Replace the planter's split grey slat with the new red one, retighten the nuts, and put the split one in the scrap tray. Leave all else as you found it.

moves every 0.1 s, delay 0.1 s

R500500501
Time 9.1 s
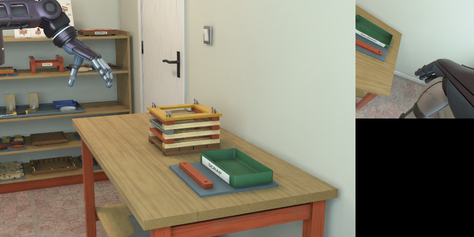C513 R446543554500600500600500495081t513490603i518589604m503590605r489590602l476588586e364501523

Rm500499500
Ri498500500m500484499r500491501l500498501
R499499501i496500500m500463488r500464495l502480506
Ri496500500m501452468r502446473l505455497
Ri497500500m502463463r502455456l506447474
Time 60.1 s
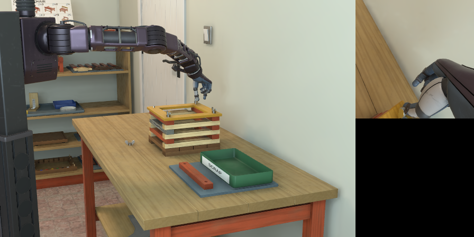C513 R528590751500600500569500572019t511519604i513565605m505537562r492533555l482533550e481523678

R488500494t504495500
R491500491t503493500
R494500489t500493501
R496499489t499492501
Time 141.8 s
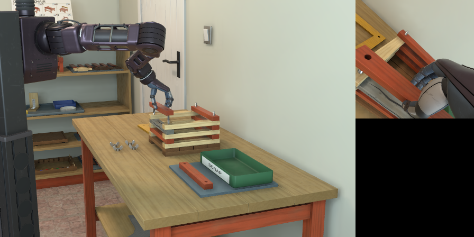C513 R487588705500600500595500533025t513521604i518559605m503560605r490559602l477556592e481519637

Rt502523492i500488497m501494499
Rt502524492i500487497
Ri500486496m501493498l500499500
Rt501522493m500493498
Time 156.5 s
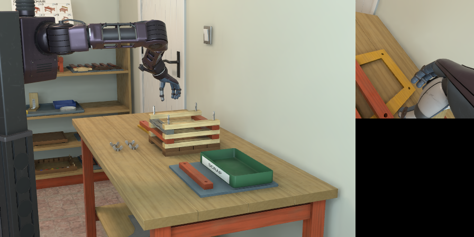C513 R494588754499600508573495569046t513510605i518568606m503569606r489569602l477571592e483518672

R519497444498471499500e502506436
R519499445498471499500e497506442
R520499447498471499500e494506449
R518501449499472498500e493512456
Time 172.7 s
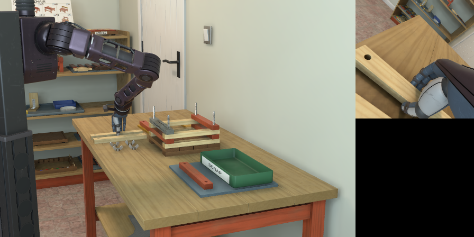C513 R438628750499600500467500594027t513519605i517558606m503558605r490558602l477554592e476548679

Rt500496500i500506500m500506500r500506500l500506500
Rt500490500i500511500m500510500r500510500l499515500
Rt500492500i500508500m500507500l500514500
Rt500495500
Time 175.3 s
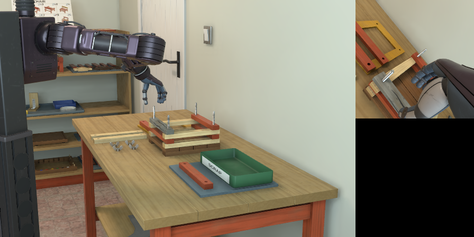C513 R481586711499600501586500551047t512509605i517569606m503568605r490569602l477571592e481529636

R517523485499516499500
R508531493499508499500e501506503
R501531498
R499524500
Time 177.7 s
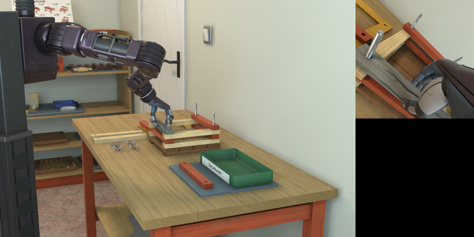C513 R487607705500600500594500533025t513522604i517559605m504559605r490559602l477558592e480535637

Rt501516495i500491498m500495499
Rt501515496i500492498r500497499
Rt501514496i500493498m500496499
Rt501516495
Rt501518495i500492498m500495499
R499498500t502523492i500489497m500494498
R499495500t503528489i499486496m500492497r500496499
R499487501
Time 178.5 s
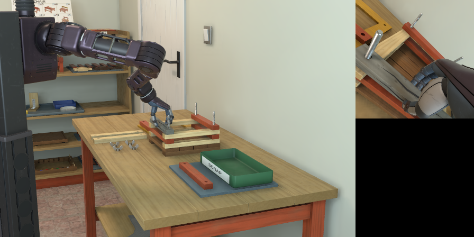C513 R487607705500600500595500533025t513521604i518559605m503559605r490559602l477558592e480535638

R499478501t503530488i499484495m500490497l500497500
R499471501t503529489
R500469500t503527490i500485496m500491498
R499470500t502524492i500487497m501492498
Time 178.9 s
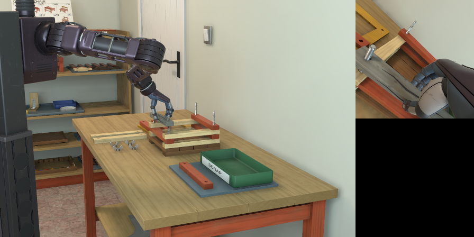C513 R487598706500600500594500533024t512522604i517558605m503559605r489559602l477556592e480533636

R499471500t502521493i500489497m501493498r500497499
R499473501t501518495i500491498m500494498e500489494
R499478501t501515496i500492499r500498500e501486497
R500486500t501514497i500493499m500495499e500490499
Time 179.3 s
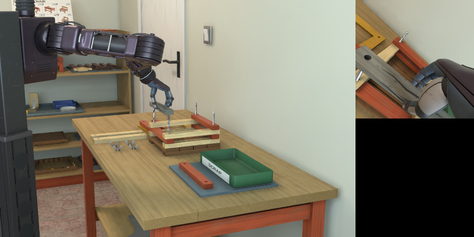C513 R487588706500600500595500533025t513521604i517559605m503559605r489559601l477555592e480529633

R499493500t500513497i500494499e500494499
Rt500512497m501496499
R499499501t500511497
Rm500496499
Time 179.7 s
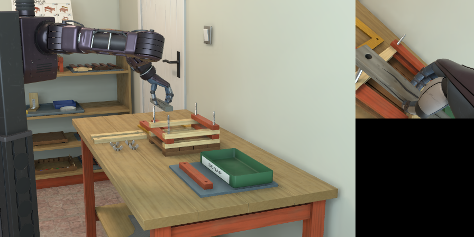C513 R487585706500600500595500533026t513521604i518559606m504559605r489559602l477555592e480526633

hold
Rt500515496i500493498m500495498r501497499
R501500497t500517495i500492497
R505499491t500519495i500490498m500493498l500499500
R514499481t500521494i500490497
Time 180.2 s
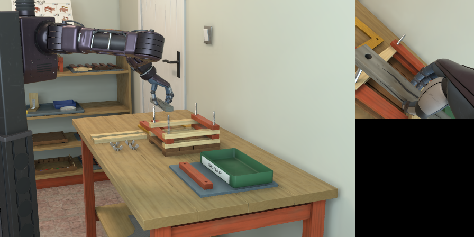C513 R488585705500600500595500533025t513521604i518558605m503558605r490558602l477555592e480526633

R523498468t501524492i499488497m500492498
R530498458501500500500t500522493
R534497453t500520494i500489498m501493498
R536497451t500519495i500490498
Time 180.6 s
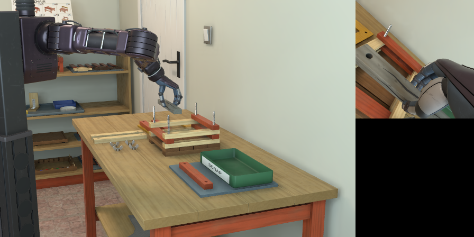C513 R497585692500600500595500533025t513521604i517558605m503558605r490558602l477554592e475524621

R536497451500499500500t500517495i500491498m501494498r500498500
R535497452t500515496i500493498m500495498e476494468
R536497452t499512497i500494499m500496499r500499500e477497473
R536497452t499511498i500495499
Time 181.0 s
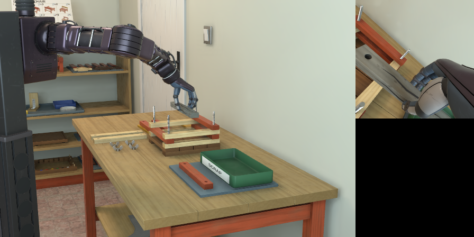C513 R511584673499600501594501534025t513521604i518558605m504558605r490559602l477554592e465520606

R536497452
R536497452t499510498
R536497452i500495499
R536497451t500509498i500496499m500496499
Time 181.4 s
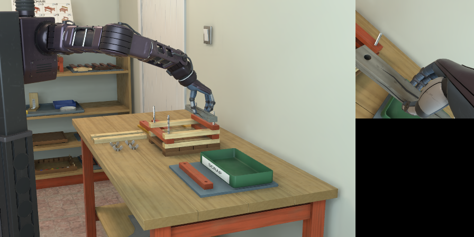C513 R524583654499600501594501534026t512520605i518559606m504559605r490559602l477554592e458519600

R536497452500499499500e501503500
R536498452t500508498
R535498455
R529498462t500510498
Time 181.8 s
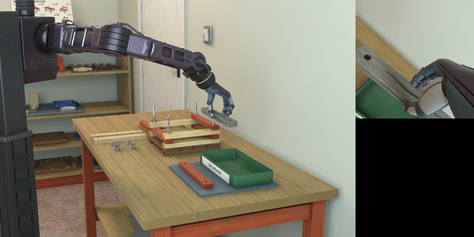C513 R538583635499600501594500534026t512520605i518558605m503558605r490559602l477554592e458519599

R521497473500500500500t500513497i500495499
R511498485t501514497i500494499m500495499
R504498494m500495498
R500499499
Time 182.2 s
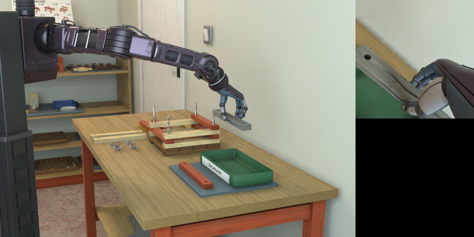C513 R546582625499600502594500534026t512520605i518559606m503559606r490559602l477554592e461521602

Rt500512497
hold
Rt500511498i499495499
hold
Rm500496499
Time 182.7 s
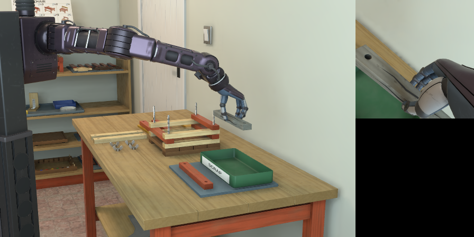C513 R546582625499600502594500534026t513520605i518559606m503558605r490559602l477554592e461521602

R499499502t500511497
Rt500510497
Rt500509498i500496499
hold
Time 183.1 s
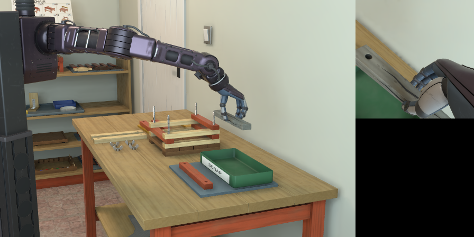C513 R546582625499600502594500534026t513520605i517559606m503559605r490559602l477554592e461521603

Rt500513497i500494499m501495499
R499500502t500515496i500493498m501495498
R499503502e501506501
R499510501e501512501
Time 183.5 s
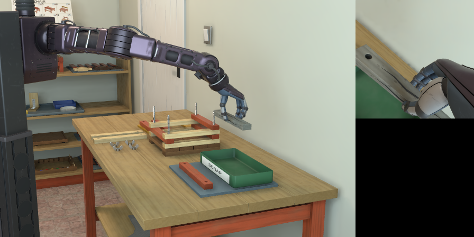C513 R546582625499600502594500534026t513520605i517559606m504558605r490559602l477554592e461521603

R499518501r500498500e501520501
R499524501t500517495i500492498m500494498e501524501
R499530501t500519495i500491498m500493498r500497499e502527502
R499529501e502527502
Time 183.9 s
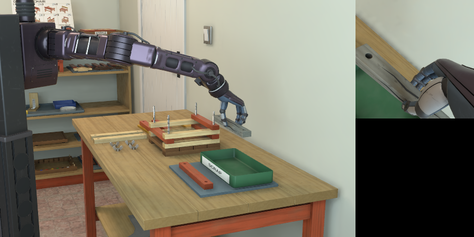C513 R546588625499600502594500534025t513521604i517559605m504558605r490559602l477554592e462527603

R499527501e501526501
R499524501t500518495e501526501
R498524501t500517495r500498500e501527501
R499524501t500516495i500492498m500494498e501526501
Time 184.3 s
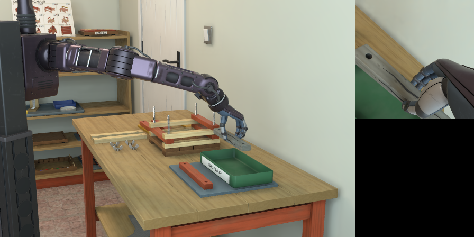C513 R546600625499600502594500534025t513521605i518559605m504558605r490558602l477554592e462537603

R499523501e501525501
R499522501t500515496e501524501
R499518501e500523500
R499511501t500517495r500497499e500519500
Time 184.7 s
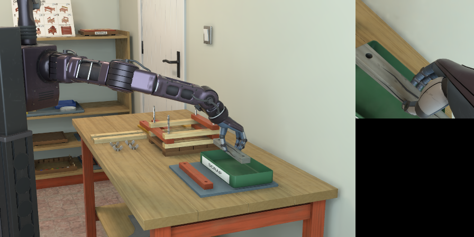C513 R546609625499600502594500534025t513521604i518558605m503558605r490558602l477554592e462547603

hold
hold
hold
hold
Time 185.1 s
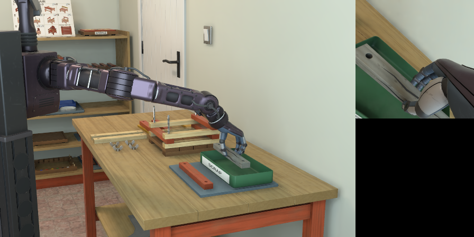C513 R546612625499600502594500534025t513521604i518558605m503558605r490558602l477554592e461552602

R499500501
hold
R499505501500499500500
R499510501
R499516502499499500500
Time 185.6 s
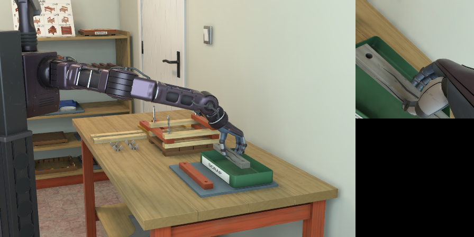C513 R546612625499600502594500535025t513521604i518558605m503558605r490558602l477554592e462552603

R499519502
R499521502
R500520502499499500500
R500516502
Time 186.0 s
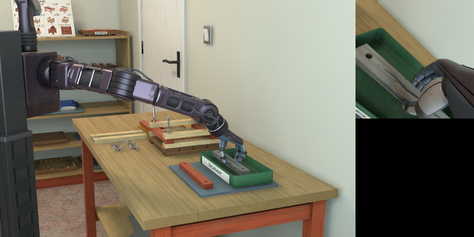C513 R546620625499600501593501536025t513521604i518558605m503558605r490558602l477554592e463553605

R499511502t500514497i500493499m500495499r500498500
R499505501t500505499i500497500m500498500r500499500
Rt500499500i500501500m500501500r500501500l500501500
Rt500497500i500503500m500503500r500503500l500503500
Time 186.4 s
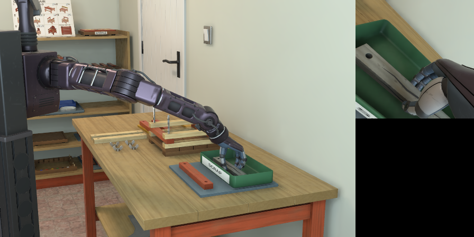C513 R546624626499600500593501536026t513520605i518559605m503558605r490558602l477554592e465553607

Rt500496500i500505500m500505500r500505500l500506500
Rt500492500i500509500m500508500r500508500l500512500
Ri500505500m500506500l500511500
Rt500496500l500509500
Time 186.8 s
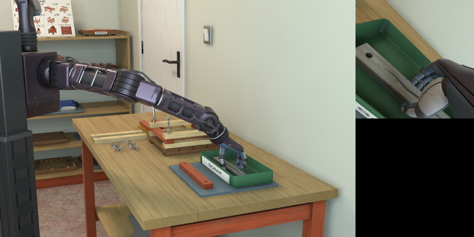C513 R546625625499600500593501536035t513516605i518564606m503563605r490563602l477560592e465554607

hold
Rl500501500
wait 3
R498493501
R498486501
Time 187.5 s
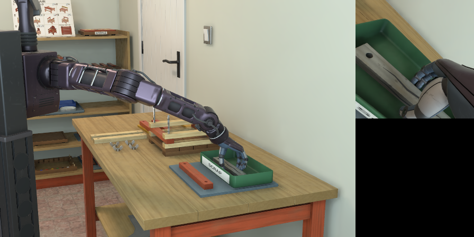C513 R546625626499600500593501536042t513512605i518566606m503567605r490567602l477568592e465554607

R498476501
R495471500t500498500i500502500m500502500r500502500l500502500
R485474496500501500500
R474481491
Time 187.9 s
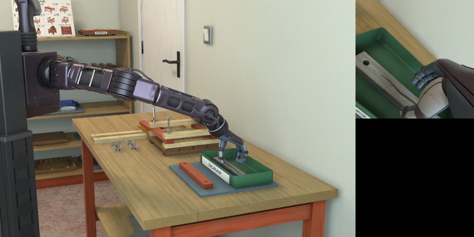C513 R546617626499600500593501536043t513512605i518567606m503567605r490567602l477569592e463552604

R461490486500501500500
R453496484500501499500
R449501482500502499500e457490471
R451505484
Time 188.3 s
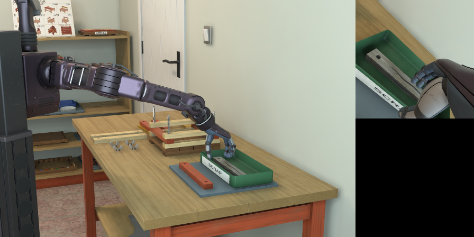C513 R533613621500600500594500535046t513510605i518568606m503569605r489569602l477571592e451547594

R461513488
R472519492500501501500
R485515496
hold
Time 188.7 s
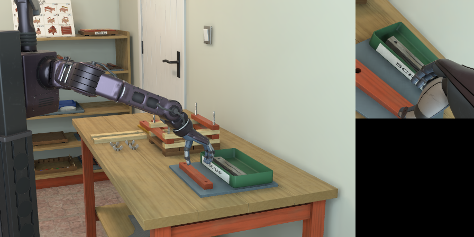C513 R517617615501600500594500533046t513510605i518568606m503569605r489569602l477571592e438545587

hold
hold
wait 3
R501500501
hold
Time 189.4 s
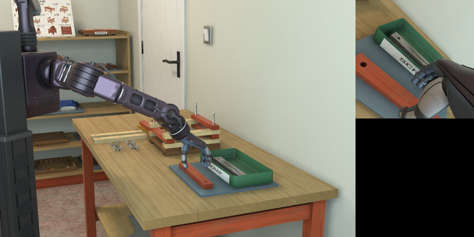C513 R516618615500600500595500533046t513510605i518568606m503569605r489569602l477571592e438545587

hold
hold
R500505503
R500510504
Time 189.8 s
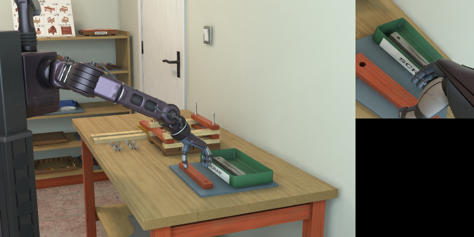C513 R516619615500600500595500533046t513510605i518568606m503569605r489569602l477571592e438545587

R500514504
R500513502t500506500i500494500m500494500r500494500l500495500
R499512501t500504500i500497500m500498500l500494500
R499510501t501518497i499491499m500495499r500494500
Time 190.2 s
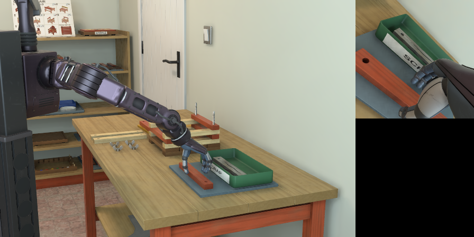C513 R516624615500600500595500533041t513512605i518566606m503566605r489566602l477568592e440546588

Rt500504500i500494500m500495500r500495500l500497500
Rt500503500r500495500l500497500
R500500502t500495501i500501500m500496500r500495500l500497500
Rm500495500l500496500
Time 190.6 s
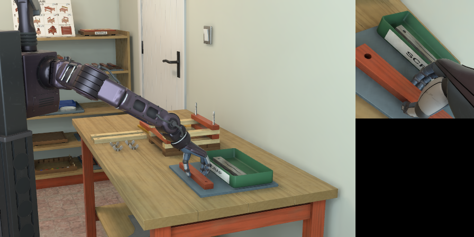C513 R516626615500600500595500533029t513519604i518560606m503561605r489560602l477563592e441547588

Rt501514497i500492498m500497499r500495500l500494500
Rt503530490i499482496m500493498r500499500l500497500
Rt505541481i499476492m500491496r500494498l500496500
R499496501t504537482m501490496r501492498
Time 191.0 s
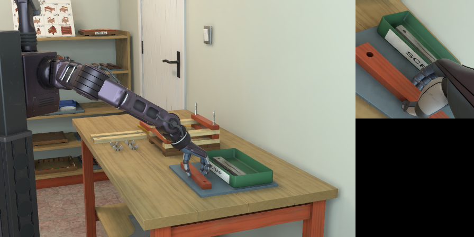C513 R517626615500600500595500533025t514521604i517558605m503559605r489558603l477558592e441547588

R499490501t503535484m501489496r501493498l500496500
R499483501t501531487i501480494m501490497
R499480501t499526490i501483495m500492498r500496499
R500482501t498521493i501486496m500496499r500497499
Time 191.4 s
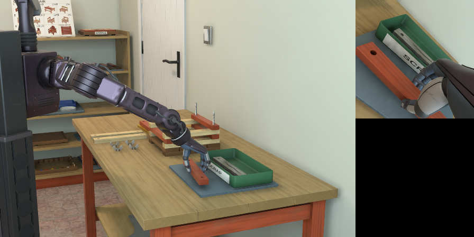C513 R516622615500600500595500533024t515522604i517559605m503558605r490556602l477555592e440546588

R500490502t497515495i500489497m500497499r500498500
Rt496511497i500491498m500498499
Rt496508498i500493499m500499500r500499500
Rt497508498m500498499r500497499
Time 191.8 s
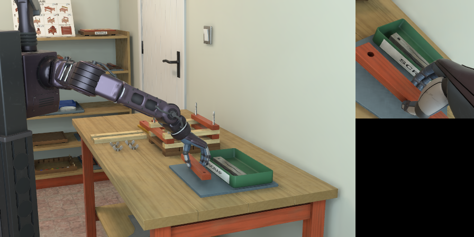C513 R517618615500600500595500533025t513520604i517558605m503558605r489557603l477554592e438544587

R499499501t499511498m500497499
R499495501t500512497e499500499
R499489501t501517496i500492498m500496499e499494499
R499481501e500484500
